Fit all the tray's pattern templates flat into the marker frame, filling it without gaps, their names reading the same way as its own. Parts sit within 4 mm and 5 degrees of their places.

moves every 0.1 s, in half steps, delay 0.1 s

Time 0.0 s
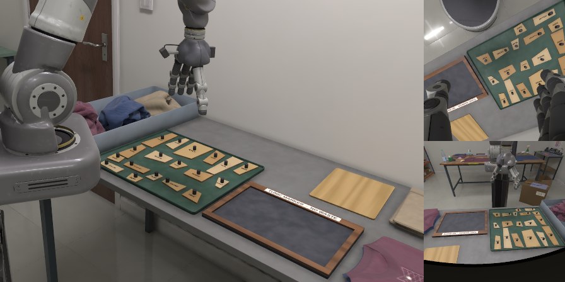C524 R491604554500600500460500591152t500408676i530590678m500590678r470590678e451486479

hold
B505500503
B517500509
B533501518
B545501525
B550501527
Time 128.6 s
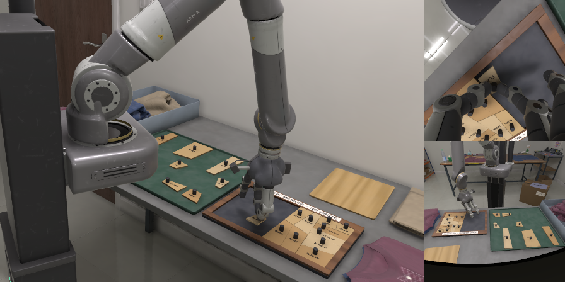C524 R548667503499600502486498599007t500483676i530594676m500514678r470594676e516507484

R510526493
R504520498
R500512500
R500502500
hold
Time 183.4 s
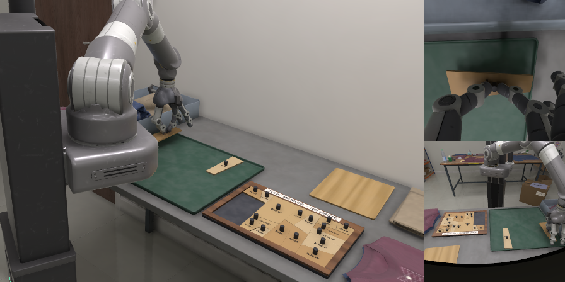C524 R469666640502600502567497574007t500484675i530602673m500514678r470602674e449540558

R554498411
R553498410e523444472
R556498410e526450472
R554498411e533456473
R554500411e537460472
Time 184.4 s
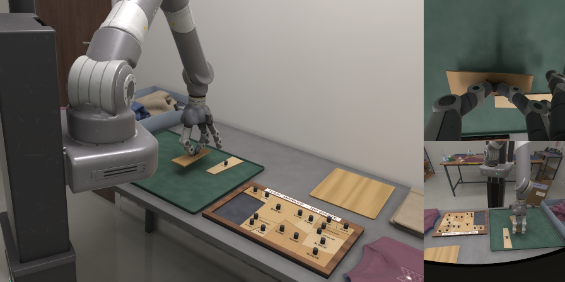C524 R498665593502600502567497574007t500484675i530598676m500514678r470600675e466516543

R554498411e547476464
R553500410e547480464
R553500410e549482461
R556500410e551484460
R557498411499500501500e551486457
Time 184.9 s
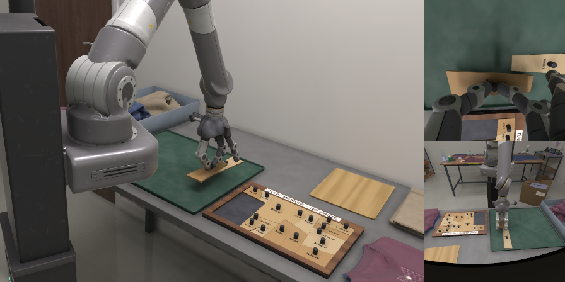C524 R513665569502600502567497574007t500484675i530598676m500514678r470600675e480509532

R554500411
R553500410
R554498411
R553500413
R546504423
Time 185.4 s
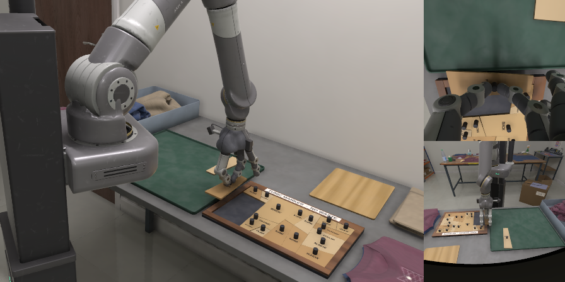C524 R528665544501600502567498575007t500484675i530598676m500514678r470600675e494506519

R540506439
R525514458
R514524473
R509526487
R504522496
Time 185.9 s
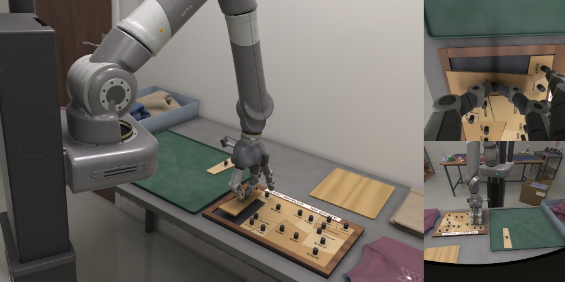C524 R538669529501600501567498575007t500484675i530598676m500514678r470600675e505509511

R500512500
R500504500
hold
hold
R499502499500502500500
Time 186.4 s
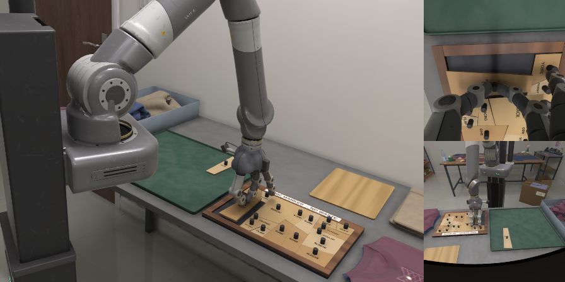C524 R538672528501600501567498574007t500484675i530598676m500514678r470600675e506510511

R499504499
R499508499
R501510499
R504510496
R508508491
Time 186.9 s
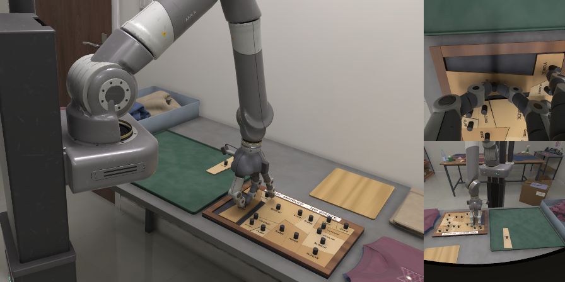C524 R538674528501600502567498574007t500484675i530599675m500514678r470600675e507511511

R514506488i500499500
R516504488
R510500493i500499500
Ri500498501
hold
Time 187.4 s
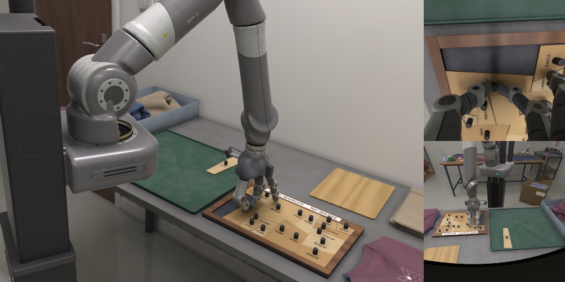C524 R541675526501600501567498574007t500484675i530598675m500514678r470599675e510513510

Ri500497501
R500500497
hold
R501500496
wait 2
Rt500508497m500486495
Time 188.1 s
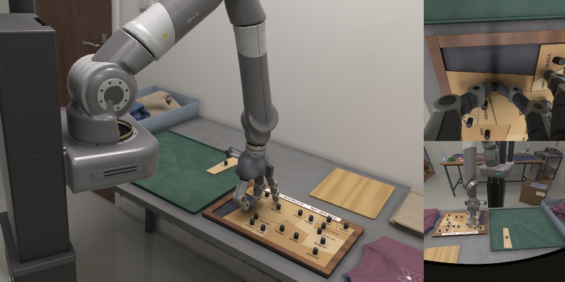C524 R541675525501600501567498574009t500484675i530595676m500515678r470599675e510513509

Rt500503499m500495498
Rt500499500m500501500
Rt500498500m500502500
R501500499t500496500m500502500
Rt500495500m500503500
Rt500494500i500515492m500504499r500512493
Ri500517491m500503500r500515491
Rt500496501i500517490m500502500r500514491
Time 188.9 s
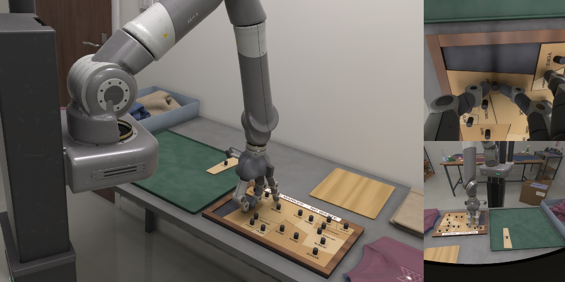C524 R541675525501600501567498574017t500479675i530598675m500519678r470602674e510512509

Rt500497501i500516489r500509493
R500498500t500497501i500513490r500506495
R500490500r500505496
R499478501t500499500i500504497r500506495
R498470509t500501500i500505496
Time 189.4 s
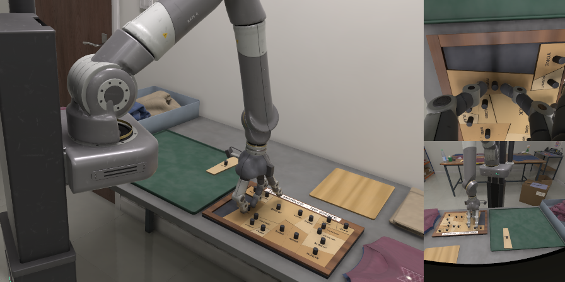C524 R541673525501600501567498574023t500475676i530621661m500521678r470617664e508511509

R497470519i500503497r500505496
R493480543500498500500r500505496
R487492564t500501500i500501499
R484498583499496501500i500504497r500504496
R483500596500496500500r500503497
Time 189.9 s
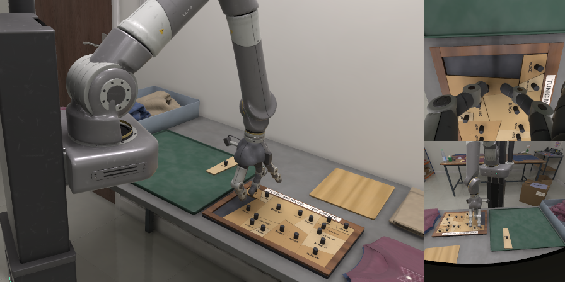C524 R539668536501600501567498575022t500476676i530622659m500521678r470622659e501509516

R482500600i500502498
R482500600500498500500
R482500600500496500500
R482500600501496499500
R480500599501496499500
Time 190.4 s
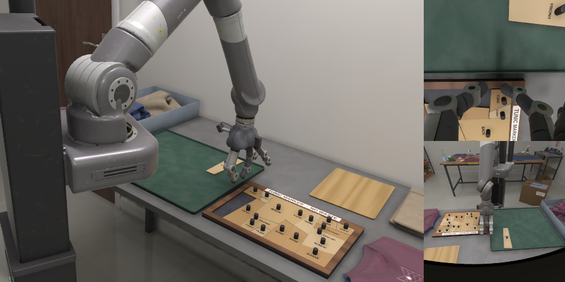C524 R534668561501600501564499576022t500476676i530625656m500521678r470625657e494514528

R480500599501496499500e467530548
R482500600e468534547
R482500600503496500500e473536541
R484506588e480538536
R486512574501496499500e487538532
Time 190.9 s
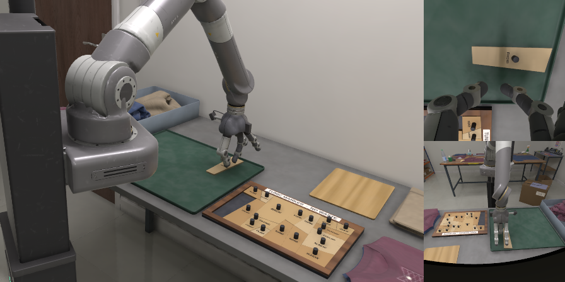C524 R528668591501600502561498579022t500476676i530625656m500521678r470625657e485525542

R489514553
R494512533
R498506514
hold
hold
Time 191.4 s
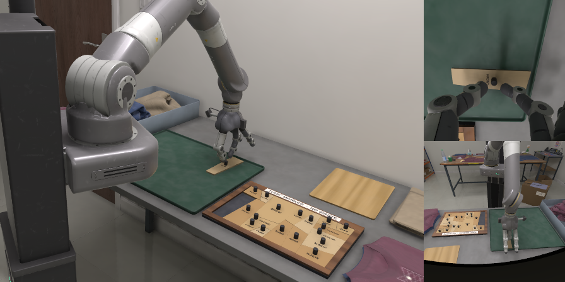C524 R526671602502600502560498580022t500476676i530625656m500521678r470625657e483530546

hold
R500514500
R500526500
R501526499
R501516499
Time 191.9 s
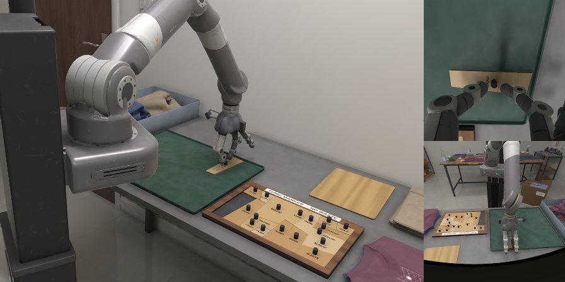C524 R526674602502600502560498580022t500476676i530625656m500521678r470625657e484532547

R500508500
hold
hold
Rt500505500m500495500
hold
Rt500505500m500495500
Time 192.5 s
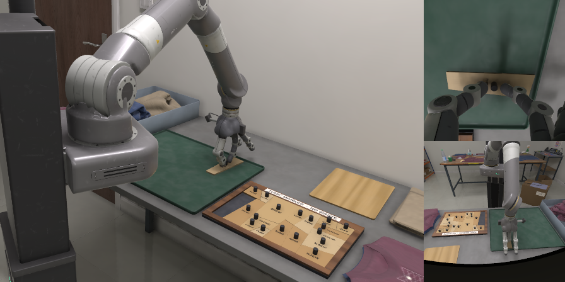C524 R526676602502600502560498580020t500477676i530625656m500520678r470625657e485534547

Rt500505500m500495500
Rt500505500m500495500
Rt500501500m500499500
Rt500504498i500497502m500493497r500498502
Rt500508496i500493506m500486493r500493506
Rt500512495i500493506m500481491
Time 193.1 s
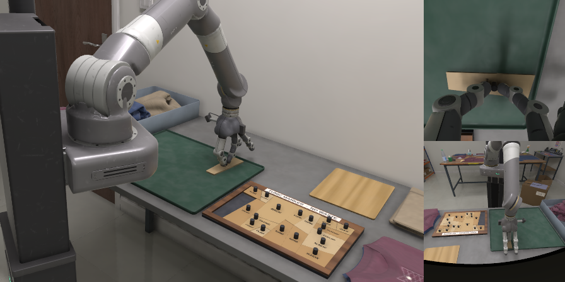C524 R526676602502600502560497580009t500482676i530623658m500515678r470624658e485534547

Ri500492506r500492506
R500496500i500492506r500492506
R500488500i500492506r500492506
R500476497i500492505r500492505
R500466494i500492505r500492505
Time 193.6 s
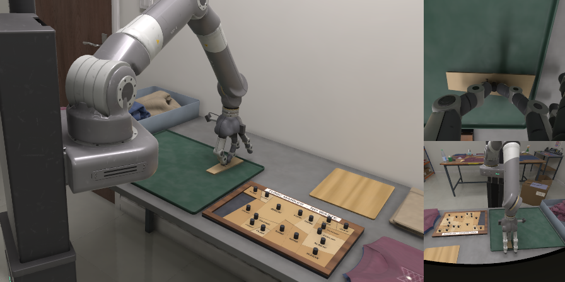C524 R526674602502600502560497580007t500483675i530611667m500514677r470612667e484532547

R502464483i500492505r500492505
R504468466i500492505r500492505
R506474443i500492504r500492504
R507482422499500501500
R506490411
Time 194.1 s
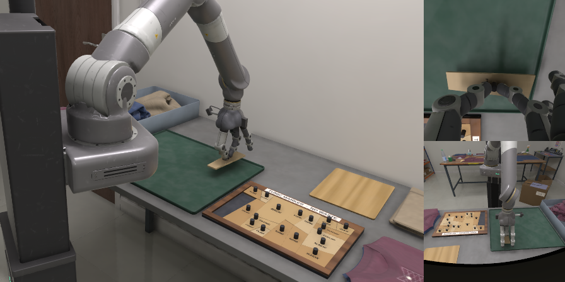C524 R527666592502600502560497580007t500483675i530599675m500514677r470599674e485521539

R506496408i500497501r500496501
R506500408
R507500406
R507500406
R507500406
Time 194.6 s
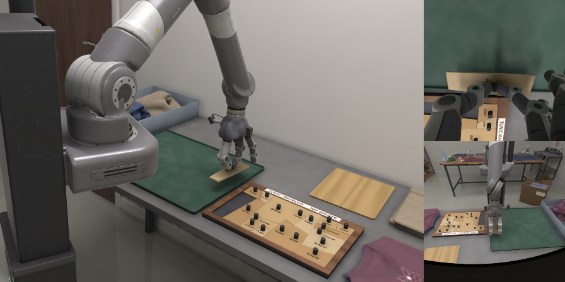C524 R529665566502600502560497580007t500483675i530595676m500514677r470594676e491511528

R506500408
R508500409
R508500415499500501500
R505504423
R503510440
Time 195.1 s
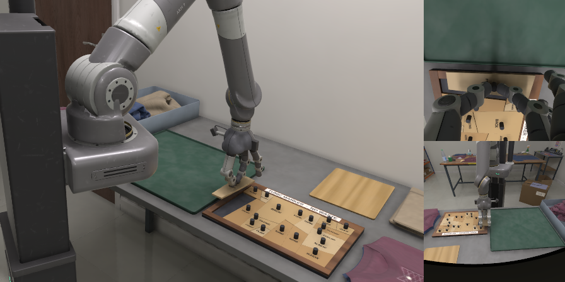C524 R531665542501600502560498580007t500483675i530595676m500514677r470594676e498506515

R503518459
R502522477
R502522489
R501518496
R500512497
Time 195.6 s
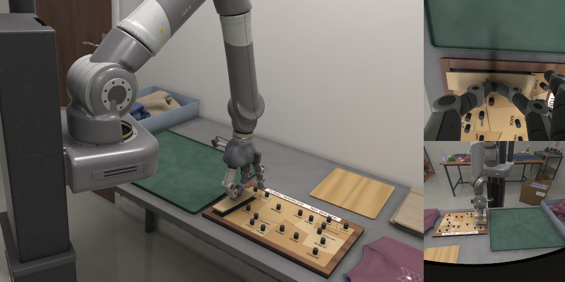C524 R532671533501600502560498580007t500483675i530595676m500514677r470594676e503509514

hold
R500500500
hold
hold
R500500497503500497500
R498502496505500494500
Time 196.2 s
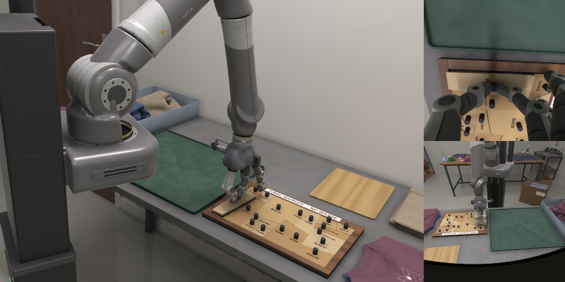C524 R532672533502600502560497580007t500483675i530595676m500514677r470594676e503509514

R498502496
R500504497
R500508500
R500510500
R500510500
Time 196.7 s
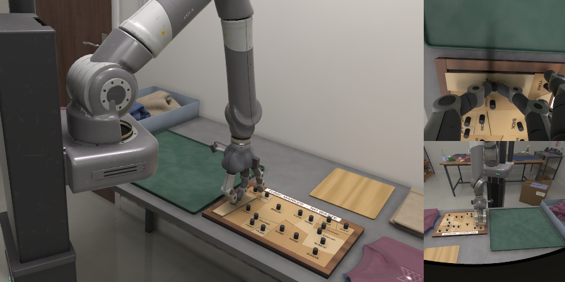C524 R531673533503600504560495580007t500484675i530595676m500514678r470594676e505510513

R500508500
R499508501501500499500
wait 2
R499502501
R499496501
R499490499
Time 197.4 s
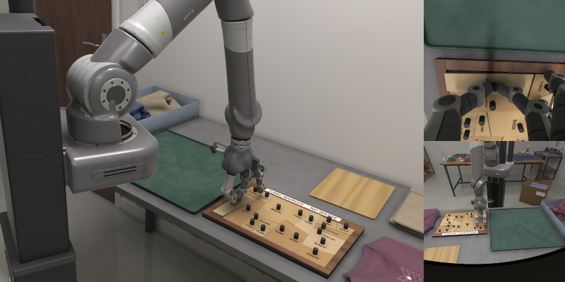C524 R531674533503600503560495580007t500484675i530595676m500515678r470594676e504510513

R499488499
R500492500
R501496501
hold
hold
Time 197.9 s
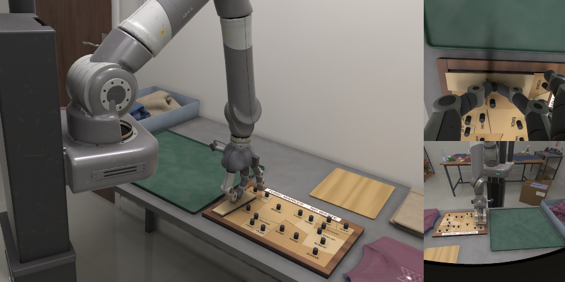C524 R531672533504600504560495580007t500484675i530595676m500514678r470594676e504509513

hold
R501502501
R502504504500502503500
hold
R500502500
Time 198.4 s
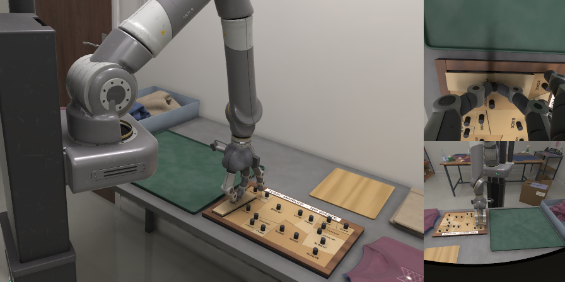C524 R532672533503600504561495579007t500484675i530595676m500514678r470594676e504509513

R500506500
R500510500
R500510500
R500506500
R499502499
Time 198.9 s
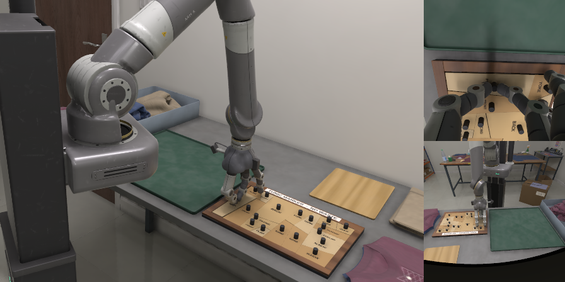C524 R532674533503600504561495579007t500484675i530595676m500514678r470594676e505511513

hold
hold
R500500500
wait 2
Rt500505498m500490496
Rt500499500m500499500
Rt500498500m500501500
Rt500497500m500503500
Rt500497500m500504500
R500498500t500492500i500508496m500509500r500509496
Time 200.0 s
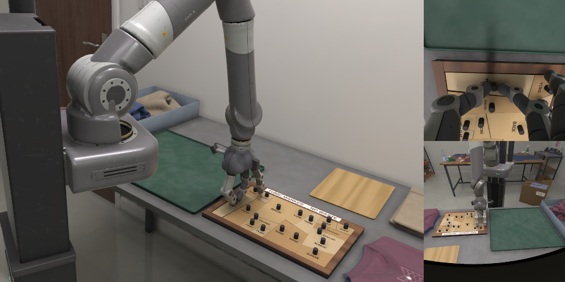C524 R531674533503600504561495579012t500481675i530595676m500517678r470594676e506511513

R500488500t500481500i500519490m500516500r500519490
R500476500t500477500i500520488m500521500r500518490
R499462499t500483501i500517488r500516490
R500452500500496500500i500512491r500512491
R504446498500484500500i500509493r500510492
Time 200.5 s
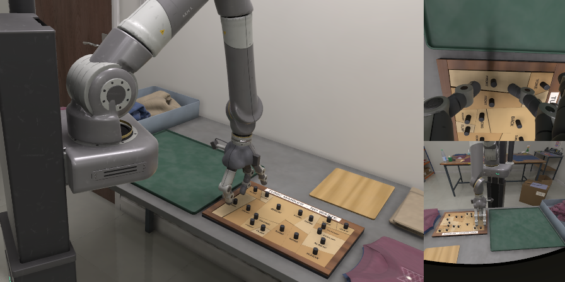C524 R531669533503600504561495579053t500461676i530615664m500537678r470614666e503507511

R508446494499472501500
R512446490499466501500r500504497e477466466
R516446488499464501500i500502498
R518446487499464501500
R521448484500466500500
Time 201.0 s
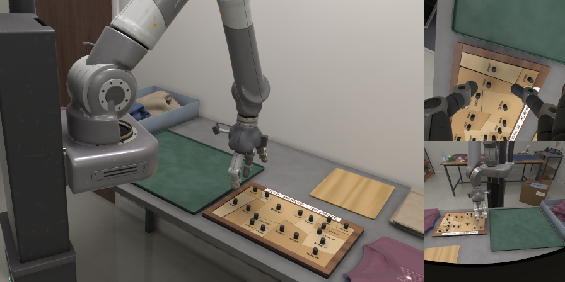C524 R534654531501600504539496592060t500458676i530622659m500541678r470625657e496497502

R522448485500466500500i500503497
R523448483499466501500
R523448483499464501500
R525450482500464500500
R527450479500466500500
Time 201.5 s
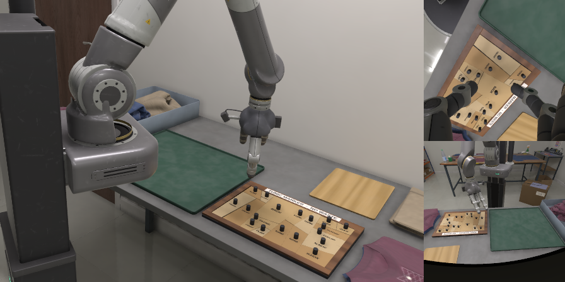C524 R540638527500600504501496600060t500458676i530622659m500541678r470625657e491490489

R527450479497466500500
R527452479497466500500
R529452480500466500500
R529454478500466500500
R532454477500466500500
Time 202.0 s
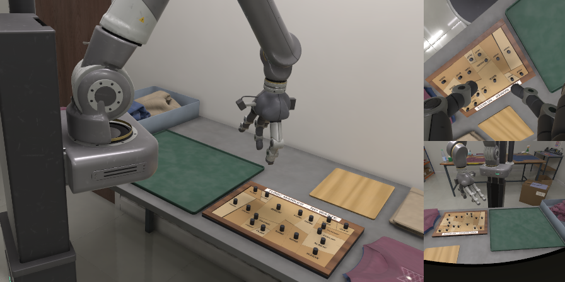C524 R548624521499600503468496595060t500458676i530622659m500541678r470625657e488486481

R532456477499464501500
R533456476497464500500
R534458475499466499500
R531460475500466500500
R529466478500470500500
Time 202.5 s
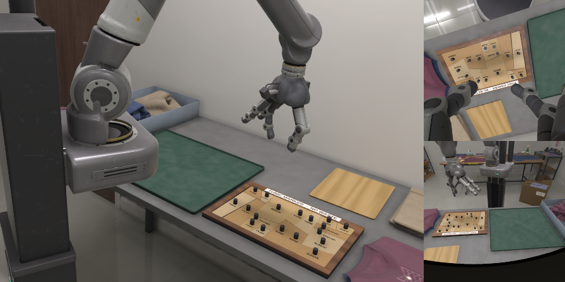C524 R557612514498600502438497579060t500458676i530622659m500541678r470625657e487485476

R526474481500474500500
R518482487500482500500
R512490492499490499500
R506496497499494499500
hold
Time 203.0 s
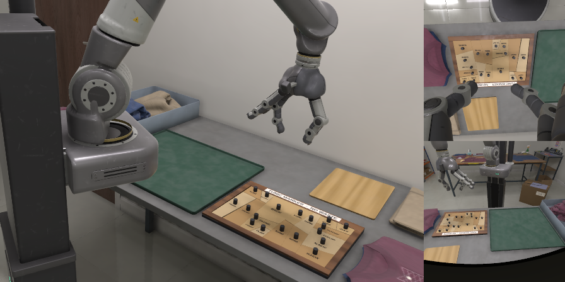C524 R563607510498600502425498566060t500458676i530622659m500541678r470625657e487485474

hold
hold
hold
hold
hold
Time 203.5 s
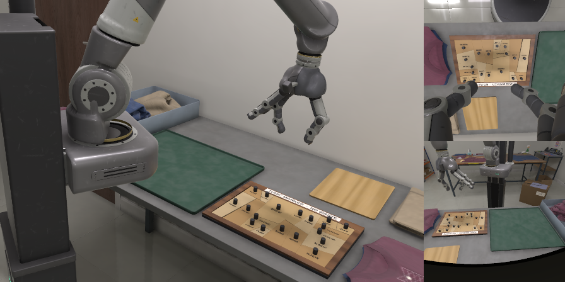C524 R563607510498600502424498565060t500458676i530622659m500541678r470625657e487485474

hold
hold
hold
hold
hold
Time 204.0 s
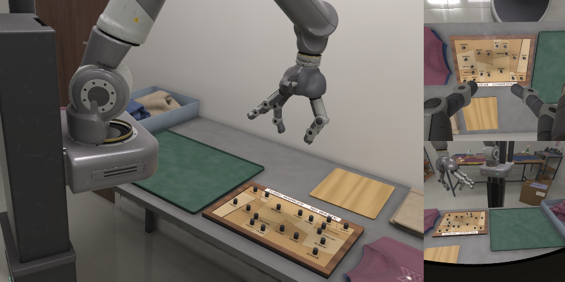C524 R563607510498600502424498565060t500458676i530622659m500541678r470625657e487485474

done
